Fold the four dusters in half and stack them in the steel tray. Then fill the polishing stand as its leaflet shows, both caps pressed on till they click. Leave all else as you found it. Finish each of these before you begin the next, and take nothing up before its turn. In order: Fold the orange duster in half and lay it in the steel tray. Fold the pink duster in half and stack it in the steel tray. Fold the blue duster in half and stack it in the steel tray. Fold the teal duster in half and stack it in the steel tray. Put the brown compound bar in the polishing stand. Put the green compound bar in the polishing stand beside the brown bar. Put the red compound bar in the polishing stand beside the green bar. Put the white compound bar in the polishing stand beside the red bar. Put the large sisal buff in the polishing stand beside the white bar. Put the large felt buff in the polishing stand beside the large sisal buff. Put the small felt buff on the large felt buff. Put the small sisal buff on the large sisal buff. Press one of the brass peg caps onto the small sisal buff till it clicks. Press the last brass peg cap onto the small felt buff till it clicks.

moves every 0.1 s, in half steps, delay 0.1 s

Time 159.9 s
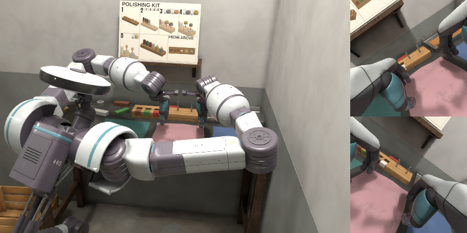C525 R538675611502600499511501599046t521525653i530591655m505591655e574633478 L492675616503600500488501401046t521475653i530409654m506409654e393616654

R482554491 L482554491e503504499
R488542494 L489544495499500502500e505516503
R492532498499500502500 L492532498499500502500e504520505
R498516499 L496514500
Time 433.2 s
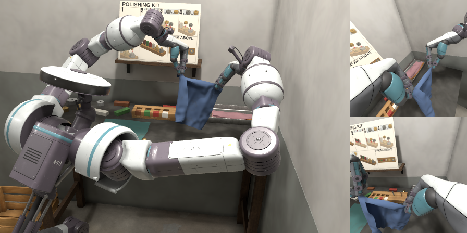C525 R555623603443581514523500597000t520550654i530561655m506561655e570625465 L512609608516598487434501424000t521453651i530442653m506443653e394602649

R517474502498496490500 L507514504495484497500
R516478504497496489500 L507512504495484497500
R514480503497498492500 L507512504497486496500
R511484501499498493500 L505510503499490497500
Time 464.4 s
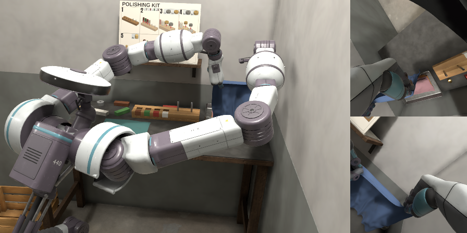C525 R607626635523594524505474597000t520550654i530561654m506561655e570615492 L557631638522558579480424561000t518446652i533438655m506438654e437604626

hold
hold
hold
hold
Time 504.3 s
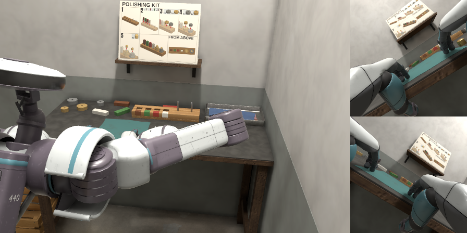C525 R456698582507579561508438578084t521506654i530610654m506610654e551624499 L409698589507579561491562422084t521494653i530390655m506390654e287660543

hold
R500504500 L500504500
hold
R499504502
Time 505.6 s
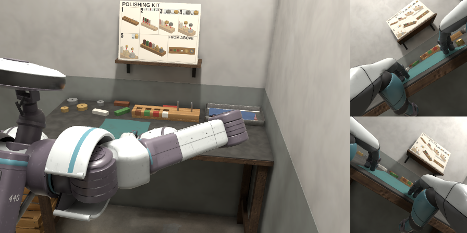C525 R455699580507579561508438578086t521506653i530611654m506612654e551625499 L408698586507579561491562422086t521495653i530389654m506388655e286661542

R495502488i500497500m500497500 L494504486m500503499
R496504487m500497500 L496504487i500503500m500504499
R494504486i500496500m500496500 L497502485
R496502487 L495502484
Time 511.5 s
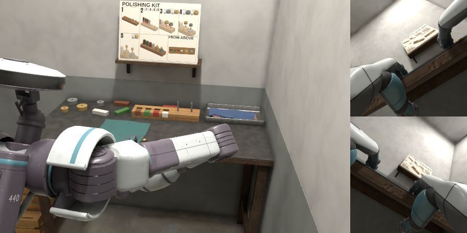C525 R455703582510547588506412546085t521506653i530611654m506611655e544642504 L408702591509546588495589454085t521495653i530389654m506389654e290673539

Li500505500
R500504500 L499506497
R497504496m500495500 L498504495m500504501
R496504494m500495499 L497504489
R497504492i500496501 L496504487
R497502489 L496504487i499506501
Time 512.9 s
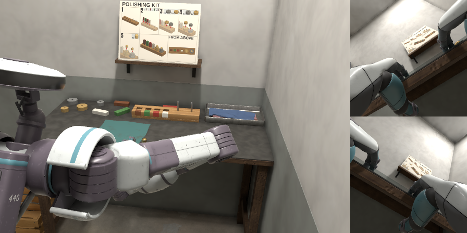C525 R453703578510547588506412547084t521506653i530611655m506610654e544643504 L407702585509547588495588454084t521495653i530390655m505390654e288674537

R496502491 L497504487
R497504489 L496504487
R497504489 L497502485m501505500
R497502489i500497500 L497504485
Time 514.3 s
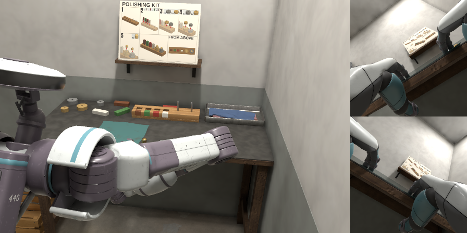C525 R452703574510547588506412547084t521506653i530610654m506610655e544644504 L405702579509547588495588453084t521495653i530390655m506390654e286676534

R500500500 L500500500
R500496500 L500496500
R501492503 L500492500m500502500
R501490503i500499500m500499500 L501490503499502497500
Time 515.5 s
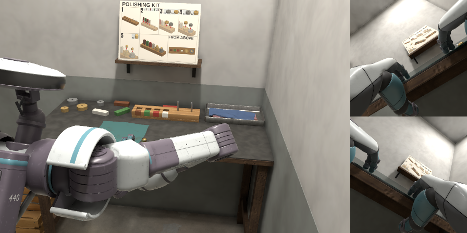C525 R453700580510547588506412547084t521506653i530610655m506610655e544642504 L406700587510547588495588453084t521495653i530390655m505390654e286673536

R502508510 L501506516
R501506507 L501506512
R500502504 L502504505
hold
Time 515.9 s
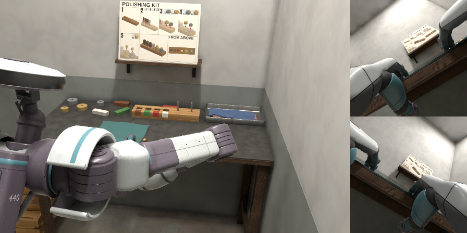C525 R453702582510547588506412547084t521506653i530610655m506610655e544642505 L406701590510547588495588453084t521495653i530390655m505390654e287673536

L500500500
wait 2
R500504500 L500504500
R500508500 L500508500
R500510500 L500510500
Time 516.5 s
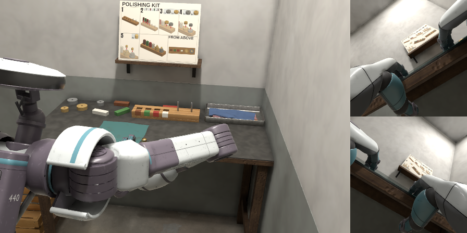C525 R453702582510547588506412547084t521506653i530610655m506610655e544642505 L407702590510547588495588453084t521495653i530390655m505390654e287673536

R500508500 L500508500
hold
R499504502498500499500 L499504502m501501501
Li500502500m501502501
Rm501498500
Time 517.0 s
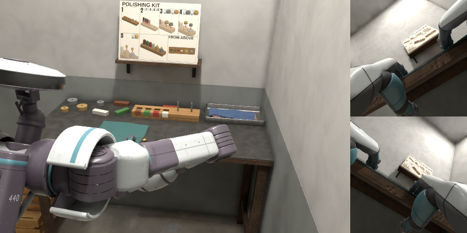C525 R453703582510547588505412547086t521506653i530611655m505612655e543643505 L407702590511547588495588454086t521495653i530388655m506388654e287674536

R500504500i500498500 L500506500
R499504497m501497500 L498506495i500502500m500503500
R498504495 L498504490i500503500
R497504492i500497500m500496499 L497504487
R497504489 L496504487m500504499
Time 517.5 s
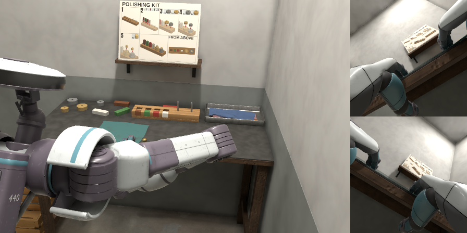C525 R453703581510547588505412547086t521506653i530612655m506612655e543643505 L406702589510547588495588454086t521495653i530388654m506388655e287674536

R497504489 L496504487
R497504489i500496500m500496500 L497504487i500504501m500504499
R497504489m500496500 L497504487
R497504489m500495500 L497504487i500505501m500505500
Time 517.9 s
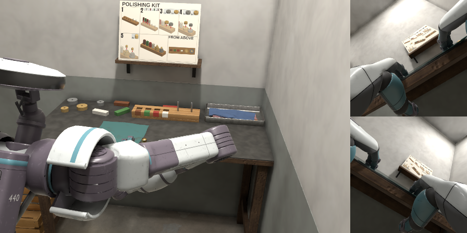C525 R452703580510547588505412547086t521506653i530612654m506612654e543644505 L406702587510547588495588453086t521495653i530388654m506388654e286675535

R497504492i501496500 L497504485
R497504492 L498504486
R498504490i500496501m500495500 L497504487i499506500
R497504489 L497504487
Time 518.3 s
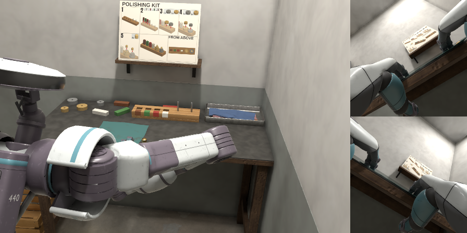C525 R452703578510547588505412547085t521506653i530611654m506611654e543644505 L405702584510547588495588453085t521495653i530388655m506390654e285675534

R497504489i500495501 L498504486i499506500
R497504492m500494500 L499504488i500506500
Ri500494500 L499504493
hold
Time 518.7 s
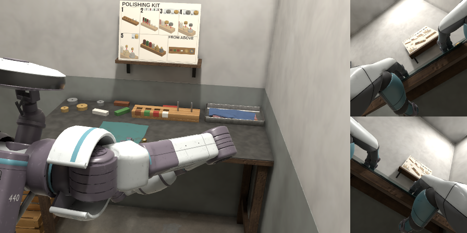C525 R451703576510547588505412547086t521506653i530612655m506612655e543645505 L404702582510547588495588453085t521495653i529389655m506390655e285676533

R499504497
Rm500493499 Li500506500
R499502497i499494500
R499500497 L499502497
R499500497 L499500497m500502500
Li500506500
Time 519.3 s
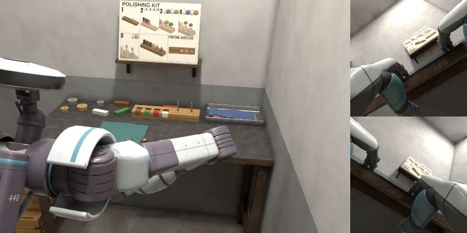C525 R451702576510547588505412547083t521506653i530609655m506609654e544644505 L404702582510547588495588453084t521495653i530390654m506391655e284676533

Lm500501499
Rm500496500
R499500497i500497500
R499500493m500497500 L501502494m500499500
R498502490i500498500 L501502489
R498502490m500499500 L499502488i499504500
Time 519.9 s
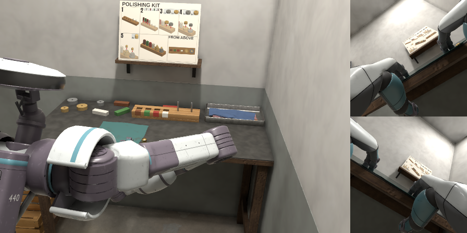C525 R451702576510547587505412547082t521506653i529608655m506608654e544644504 L404702582510547588495588453083t521495653i530391654m506391654e284676533

R498502490i500499500 L498502490m500499501
R498502490i501500500 L498502490
R497500492m500499500 L499502488
R497500492i501500500m500499500 L499502488
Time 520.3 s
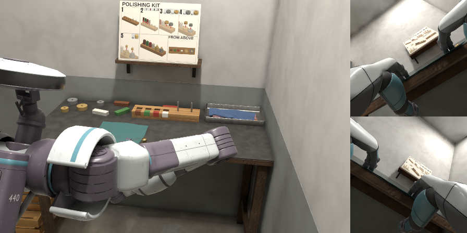C525 R451702574510547587505412547083t521506653i530608655m506609654e544645504 L404702580510547588495588453084t521495653i529390654m506390655e284677532

R499502493m501500500
Ri500501500 Li500503501
Ri499501500
R500500500m499500500 Li501503501
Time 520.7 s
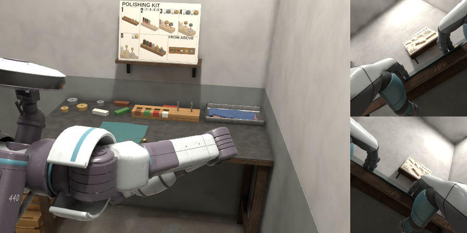C525 R450702572510548587505412547084t521506653i531610654m506610655e544645504 L404702578510547588495588453084t521495653i529391655m506390655e284677532

L500502500
R500498500 L502500501i501502500
R502494501 L502496501499500502500
R503490504m500501500 L504492505
R504490506502500501500 L505492507499498502500
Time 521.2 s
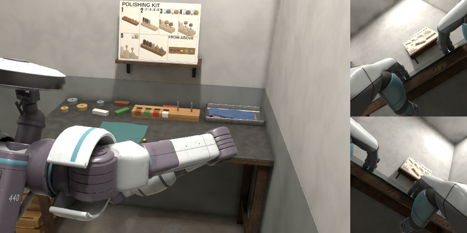C525 R451701572510548587505412547084t521506653i530610654m505610655e544645504 L404701578510547588495588453083t521495653i530392655m506390655e284677532

R504494509 L506492510i500499500
R504498513 L507494517i500498500
R504500518 L508498524
R502500517 L505502525i500498500e504492509
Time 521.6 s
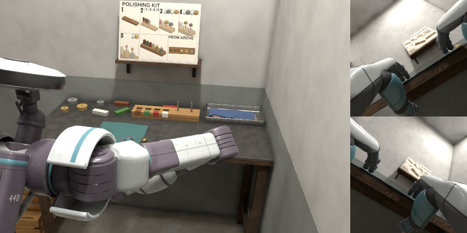C525 R451700575510547588506412547084t521506653i530610654m505610654e545644504 L405700581509548588495588453084t521495653i530391655m506390655e285677533

R502502517 L504504522e502490510
R502506514 L502504519
R501508512 L502506514
R501506507 L500506509
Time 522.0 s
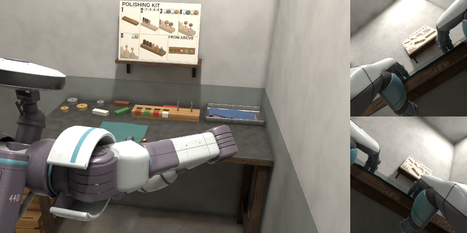C525 R452701578510547588506412547084t521506653i530610654m505610654e544643504 L406701586509547588495588453084t521495653i530390655m506390655e286676534

R500504504 L499506506
hold
hold
hold
R500504500 L500504500
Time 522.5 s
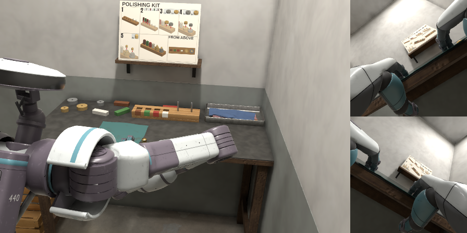C525 R452702579510547588506412547084t521506653i530610654m505610654e544644504 L406702587509548588495588453084t521495653i530390655m506390655e286676534

R500512500 L500512500
R500514500 L500516500
R500512500 L500514500
R501508503 L501508503i500504500
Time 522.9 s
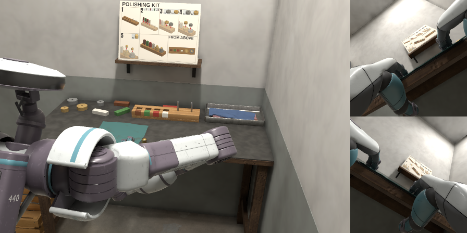C525 R452703579510546588506411546086t521506653i530612654m505612654e544645505 L406703587509547588495588454088t521495653i530386655m506387655e286677534

Rm500497500 L501506503
R501504503498500499500m501496500 Li500506500m500504500
R501506503i500496501 Lm500505499
Rm501495500 L500508500i499507500
R501506498i501495501 L500508496
R500506496m500494500 L500508491i500508500m500506500
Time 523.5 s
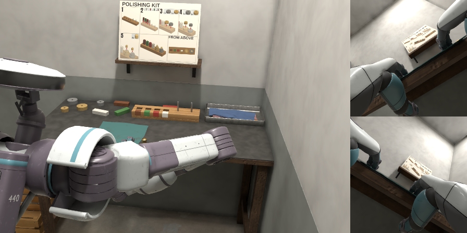C525 R452703579510546588505411546087t521506653i530613655m506613654e543645505 L406703587509547588495588454087t521495653i530386654m506387654e287677534

R498506495i500494500 L499506488
R497504492i500493500m500493500 L497506487i500510501m500507500
R497504492m500492500 L497506487i500510501m500508500
R498506490i500493501 L497506487i499511501m500508500
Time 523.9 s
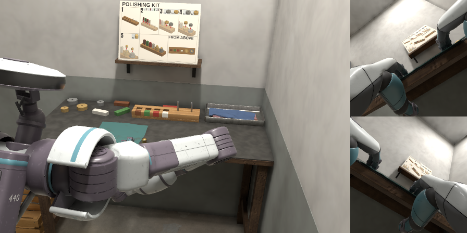C525 R452703578510546588505411546087t521506653i530613655m506613655e544645505 L406703585509547588495588453088t521495653i530386654m506387654e286678533

R500506491i500493500m500492499 L497508487m500509500
R499506493m500491499 L497508487i499512500
R500504491i499492500 L497506487m500509499
R498506490i499492500m500491499 L498506486
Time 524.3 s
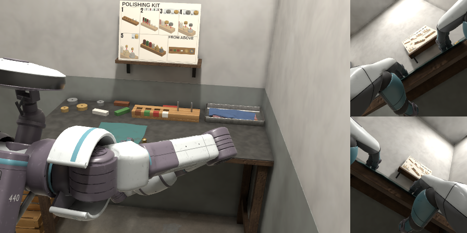C525 R452703577510546588505411546086t521506653i530612654m506613655e544645504 L406703583509547588495588453087t521495653i530387654m506387655e286678533

R498506490m500490499 L498506486i500512501m500509499
R498504490 L498508486i500512501
R499506488i500492501 L497508487
R498506490m500490499 L498506486i500512500m500508499
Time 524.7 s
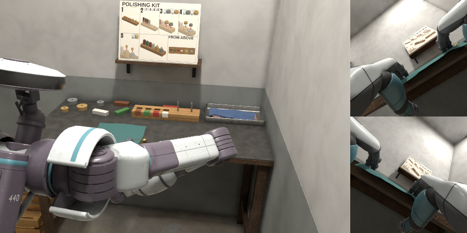C525 R451703575510546588505411546085t521506653i530611654m506612655e544646504 L405702581509547588495588453085t521495653i530388655m506389654e285679532

R498506490i500492501 L498506486i500513500
R498504490 L498508486
R499504488 L497508487
R498506490 L499508488
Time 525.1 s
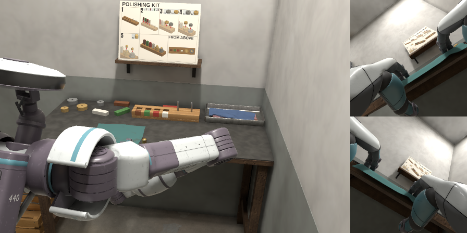C525 R451703574510546588505411546085t521506653i530611655m506611654e544646504 L405702579509547588495588453084t521495653i530390655m505390654e285679531

Rm501491499
Ri500492500
Lm501506500
hold
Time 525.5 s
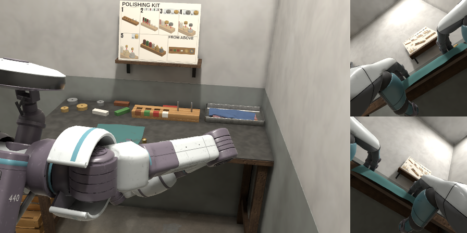C525 R451703573510546588505411546084t521506653i530610655m506611654e544646504 L405702579509547588495588453084t521495653i530390655m505390654e285679531

hold
Rm500491499
Rt501499500i499495500m500493499 Li500509500m500505500
R499506497t501503500i500499500m500498500 L500506496t500496500i500502500m500501500
R499502497t500507500i500501500m500499500 L500504496t500493500i500501500
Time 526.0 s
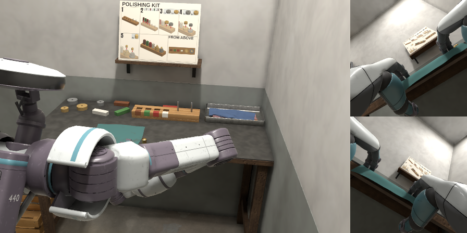C525 R451703573510546588505411546085t521505653i530610655m506611654e544646504 L405702578509547588495588453084t521495653i530389655m506390655e285680531

R499498497t500510500m500499500 L501500498t500490500i500501500m500501500
R500494500t500511500m500499500 L502494501t500489500i500501500m500501500
R501490503t500510500i500501500 L501492503t500489500m500500499
R500488504t500498500i500500499 L501490503t500499500i500503500m500501500
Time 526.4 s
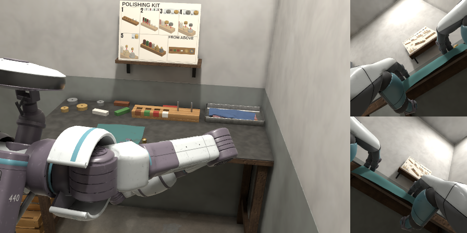C525 R451702573510547588505412547074t521516654i530611655m506611654e544646503 L405701578509547588495588453074t522483653i530389654m506390655e285679531

R502488505t500502500i500495500m500496500 L500490504t500503500i500501500
R502490505t500498500i500499500m500498500 L502490505t500501500i500504500m500504500
R502490505t500502500i500497500m500495500 L501492507500502500500t500498500i500506500m500507500
R503490508t500502500i500495500m500493500 L503492508i500510500m500510500
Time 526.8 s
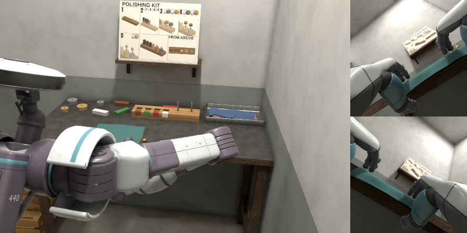C525 R451700574510547588505412547071t521517654i530609655m506608654e545644503 L405699579509548587495588453070t521483653i530392654m506392654e285679531

R503490508i500491500m500490500 L503492508t500498500i500511500m500511500
R504492509t500502500i500489500m500489500 L503494508t500498500i500511500m500510500e503492508
R504492509t500502500i500489500m500495500 L502496510t500498500i500505500m500505500
R504492509t500502500i500495500m500495500 L502496510t500498500i500503500m500504500
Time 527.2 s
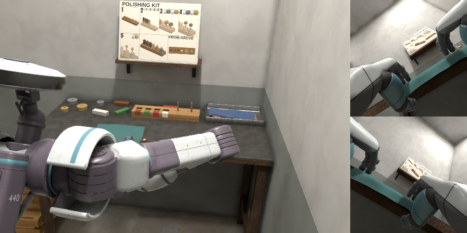C525 R452698576510547588505412547058t521519654i530599655m506597655e545642503 L405698581510548587494588453055t522480653i530405655m506405655e285677532

R503494508t500503500i500496500m500497500 L503498508t500499500i500501500m500501500
R502498505t500501500m500499500 L502498505t500491499i500507499m500504499
R501500503t501510498i500492499m500496499 Lt500499500i500501500m500501500
R499500502t500501500i500499500m500499500 Lm500499500
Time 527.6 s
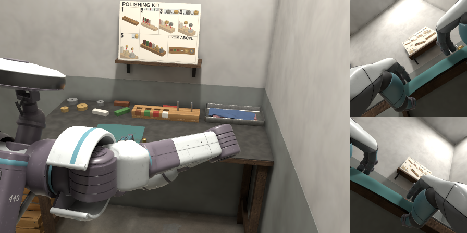C525 R452697577510547588505412547052t522522654i530593655m506594654e546641503 L406697583510548587494588453046t522475653i530409654m506408654e285677533

Lt500503500m500499500
Lm500499500
hold
R500498500 L501500503
R501496503 L500498504
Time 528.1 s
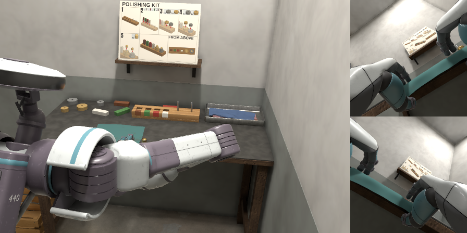C525 R452697578510547588505412547049t521523654i530593655m506593654e546641503 L406697583510548587494588453050t521477653i530407654m506407654e285676533

R502494505 L501496507502500501500
R502494505 L501494507
R501492503498500499500 L500492504
R499488502 L499490502501500498500
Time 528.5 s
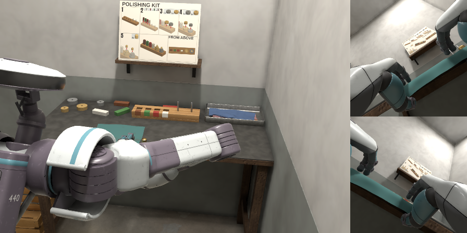C525 R453696579510547588505412547050t521523654i530593655m506593654e546640503 L406696584510547588494588453050t521477653i530407654m506407654e285676533

R500484500 L500488500
R500484500t500503499 L501488498
R501486498t500505499 L500486496t500498500e497490505
R501488498t500506499 L498484495t500495500
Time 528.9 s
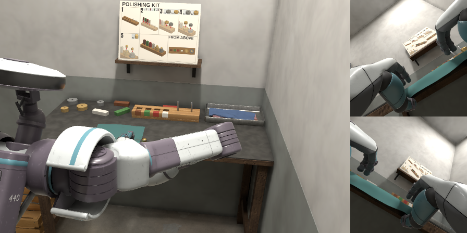C525 R452693579510548587505412547053t521519654i530593655m506593654e547639502 L406694584510547588495589454053t521481653i530407654m506407654e285676533

R501490498t500506499 L499486493t500494500
R499490497 L499486493t500493500
R500492496 L499488493t500494499
R500492496 L499490493t500497500
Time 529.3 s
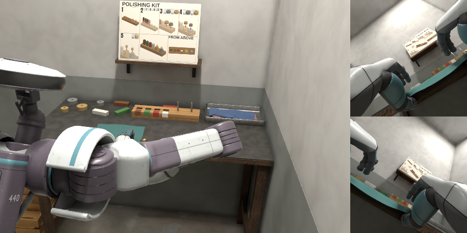C525 R452690578510548587505412547049t521524653i530593655m506593654e547637502 L406691583510547588495589454050t521477653i530407654m506407654e284674534

R500492496t500500501 L498490490t500501500
R500492496t500498501 L498490490
R500494496 L500490491
R498494495t500498500 L499492493
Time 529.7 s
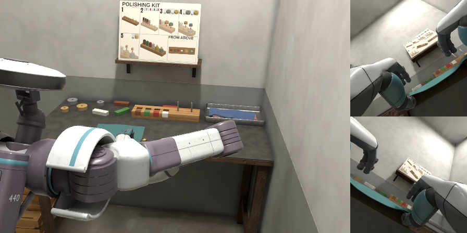C525 R452689577510548587505412547048t521525653i530593655m506593654e548636501 L405689581510547588495589454048t521476653i530407654m506407654e284674534

R499494497 L500494496t500501500
R499496497 L499496497
L499498497
hold
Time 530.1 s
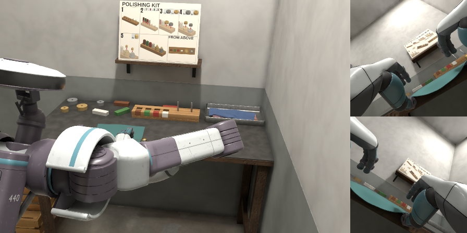C525 R452688576510548587505412547049t521523653i530593655m506593654e548636501 L405687580510547588495589454049t521477653i530407654m506407654e284674534

hold
hold
R501502498t500503500i500497500m500497500 L501502498t500497500i500503500m500503500
R499504497t500505500i500495500m500495500 L502504496t500495500i500505500m500505500
R499506497m500495500 L500506496e501496503
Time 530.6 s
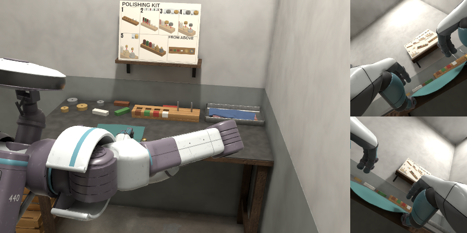C525 R452688576510548587505412547047t521524653i530591655m506591654e548636501 L405688579510546588495589454047t521476653i530409655m506408654e284674534

R499506497t500504500i500495500m500495500 L499506497t500496500i500505500m500505500e499496502
R500506496t500504500i500495500m500495500 L499504497t500496500i500505500m500504500
R500506496t500504500i500495500m500495500 L500506496t500496500i500505500m500504500
R499506497501500503500t500504500i500495500m500495500 L500506496t500496500i500505500m500504500
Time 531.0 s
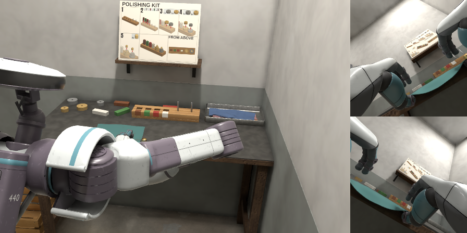C525 R452689575510547587505412547035t521529653i530585655m506585654e548637501 L405689578510546588495589454035t521470653i530415655m506414654e284674534

R499506497t500504500i500495500m500495500 L500506496t500496500i500505500m500504500
R499506497t500504500i500495500m500495500 L500504496t500496500i500505500m500504500
R499504497t500504500i500495500m500495500 L500504496t500496500i500505500m500504500
R499504497t500505500i500495500m500495500 L500506496t500495500i500505500m500504500
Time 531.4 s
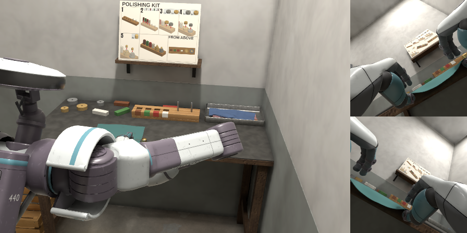C525 R452690575510547588506412547025t521534653i530579655m506579655e548638501 L405690577510546588495589454025t522466653i530421655m506419654e284675533

R502504496t500505500i500495500m500495500 L500506496t500495500i500505500m500505500
R502506496t500505500i500495500m500495500 L500504496t500495500i500505500m500505500
R499506497t500505500i500495500m500495500 L500504496t500495500i500505500m500505500
R499506497t500505500i500495500m500495500 L499506497t500495500i500505500m500505500
